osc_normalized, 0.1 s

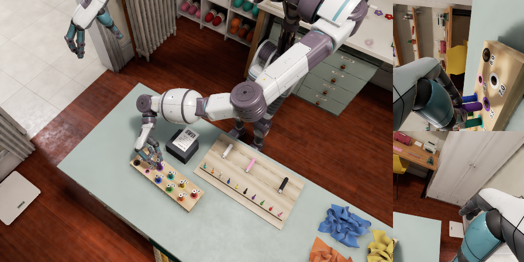R 750 -292 586, -1 0 -100, 98 -20 -1, 119, tips 21 -13 152, 30 130 154, 6 130 155. L 798 -38 105, 3 80 -60, -100 1 -4, 2, tips 23 -41 154, 24 -73 156, 8 -55 82. Base. Camera 1027 415 1242, -35 -33 -87, -70 72 1

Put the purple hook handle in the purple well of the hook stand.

[0.000, 0.000, 0.000, 0.000, 0.000, 0.000, -1.00, 0.000, 0.000, 0.000, 0.000, 0.000, 0.000, 0.000, 0.000, 0.000, 0.003, 0.000, -0.009, 0.000, 0.000, 0.000, 1.00, 0.000, 0.000, 0.000, 0.000, 0.000, 0.000, 0.000, 0.000, 0.000, 0.000, 0.000, 0.000]
